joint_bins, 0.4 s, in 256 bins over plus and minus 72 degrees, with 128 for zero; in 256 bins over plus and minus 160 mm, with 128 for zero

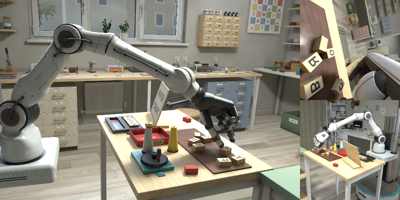R joints 19 31 83 17 22 -83, 814 -248 62, 27 -51 -82, 88 47 -1, 35, tips 21 28 176, 21 106 178, 9 62 105, -14 57 94, -30 55 85. Torso joints 346. Camera 283 -1052 435, 26 93 -24, 96 -26 3

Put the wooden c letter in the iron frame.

128 128 128 127 128 129 65 128 128 128 128 128 128 128 128 128 128 128 128 128 128 128 128
